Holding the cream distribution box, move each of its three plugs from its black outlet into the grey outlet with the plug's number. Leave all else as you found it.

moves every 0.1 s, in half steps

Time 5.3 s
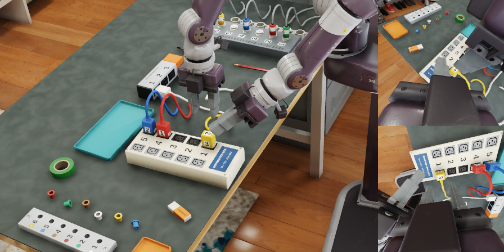C539 R484731545500600500411500545040e526619561 L486733532418556491489500599000e584652539

R502540501e497544500 L503542500e498544499
R502538501e497542500 L502538501e500544500
R502538501e500542500 L502536501e500542500
R503532500e503540502 L502532501e503538500
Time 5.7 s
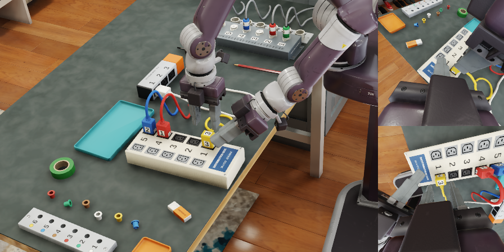C539 R483740545500600500411500545040e526628561 L486742532418556491489500599000e584661539

R503520500e506530502 L503522500e503528500
R502508501 L503508500
R502500501
hold
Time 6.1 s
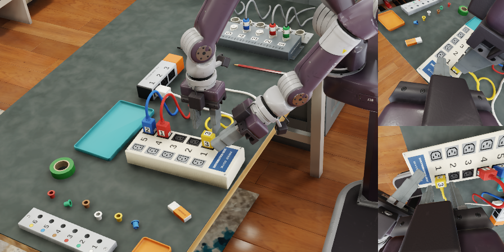C539 R483742545500600500411500545040e527632561 L486744532418556491489500599000e585665539

hold
hold
R503510500 L497510505500502500500
R504522498501500498500 L493522507
R503530500 L495530506
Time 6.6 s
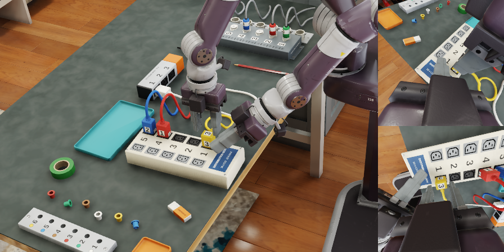C539 R484744545501600500411500545040e526633560 L485747533418556491489500599000e584667539

R502530501 L500530503
R502530501 L504524501
R503528500 L506518499501500498500
R503520500 L504516501502500497500
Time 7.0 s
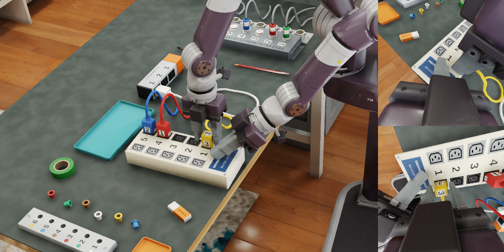C539 R484751545501600501411501545040e522637559 L485752533418556491490500599000e582671539

R502510501499500502460 L504524501501500496500
L509532501500500493500
R503500500 L512538501500500490500
L513540499
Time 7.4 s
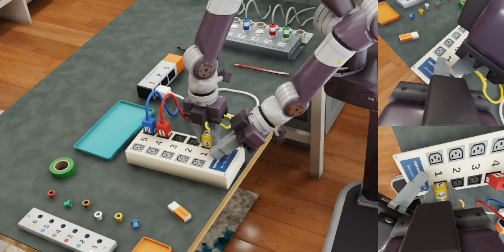C539 R484753545500600500411500545029e521638559 L485752533418556491489500599000e582672539

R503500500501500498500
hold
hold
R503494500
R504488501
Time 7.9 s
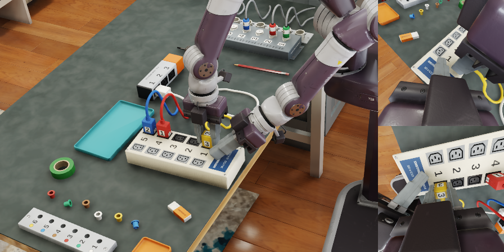C539 R484753545500600500411500545029e521638559 L485752533417555491489500599000e582672539

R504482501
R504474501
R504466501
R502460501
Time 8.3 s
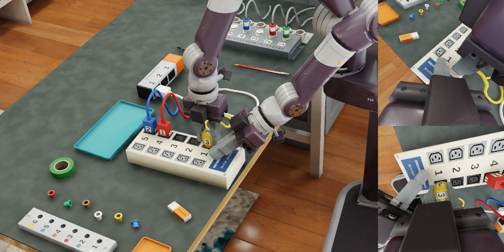C539 R484750545500600500411500545029e523636559 L484752533417556491489500599000e582672539

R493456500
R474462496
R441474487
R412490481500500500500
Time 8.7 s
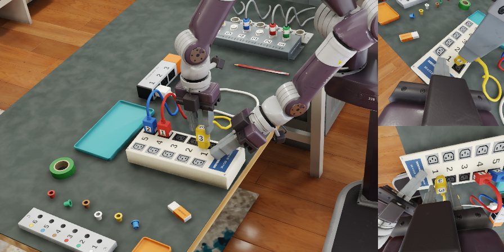C539 R480742545500600500411500545029e523635560 L485752534417556491489500599000e582672539

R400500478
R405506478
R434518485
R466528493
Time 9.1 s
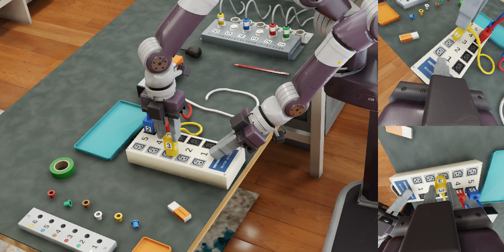C539 R460743540502600500411501545029e512644558 L485752533417555491489500599000e582672539

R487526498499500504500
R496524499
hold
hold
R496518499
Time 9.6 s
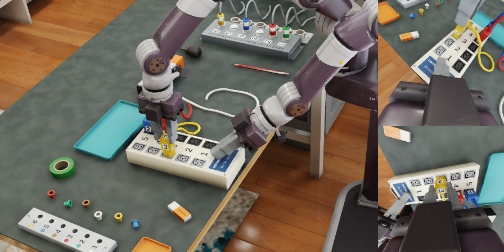C539 R459743540500600500411500545029e511645557 L485752534417555491489500599000e582672539

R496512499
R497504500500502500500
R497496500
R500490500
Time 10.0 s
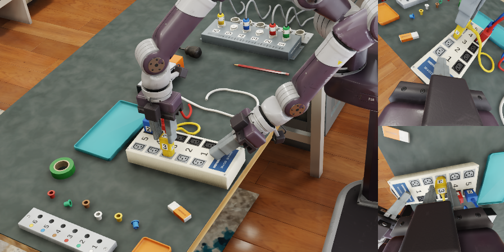C539 R458743540500600500411500546029e511645558 L485752534417555491489500599000e582672539

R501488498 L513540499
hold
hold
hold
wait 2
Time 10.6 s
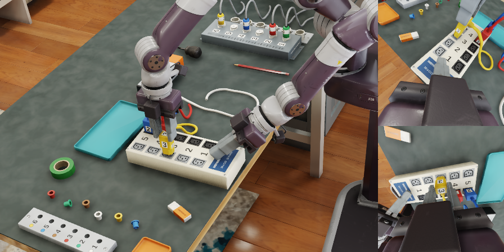C539 R458742540500600500411500546029e512644558 L485752534417556491489500599000e582672539

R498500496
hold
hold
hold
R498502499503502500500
